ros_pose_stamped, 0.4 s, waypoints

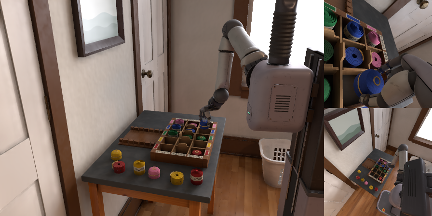R 266 -416 90, 0 -1 -100, 60 -80 1, 29, tips 12 11 104, 13 66 106, 5 38 54, -8 36 47. Base. Camera 281 902 679, 14 -92 -36, -99 -15 -2
pose: {position: {x: 0.2658, y: -0.4162, z: 0.0903}, orientation: {x: 0.948, y: 0.319, z: 0.001, w: 0.003}}
gripper: {position: 0.0287}
thumb: {thumb_x: 0.0121, thumb_y: 0.0105, thumb_z: 0.1044}
index: {index_x: 0.0127, index_y: 0.0660, index_z: 0.1056}
middle: {middle_x: 0.0054, middle_y: 0.0376, middle_z: 0.0537}
ring: {ring_x: -0.0085, ring_y: 0.0359, ring_z: 0.0471}
base: {forward: 0.0000, left: 0.0000, turn_left: 0.000}

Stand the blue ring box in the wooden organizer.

pose: {position: {x: 0.2659, y: -0.4171, z: 0.0699}, orientation: {x: 0.948, y: 0.319, z: 0.001, w: 0.004}}
gripper: {position: 0.0135}
thumb: {thumb_x: 0.0124, thumb_y: 0.0197, thumb_z: 0.1035}
index: {index_x: 0.0136, index_y: 0.0569, index_z: 0.1045}
middle: {middle_x: 0.0054, middle_y: 0.0376, middle_z: 0.0538}
ring: {ring_x: -0.0084, ring_y: 0.0359, ring_z: 0.0470}
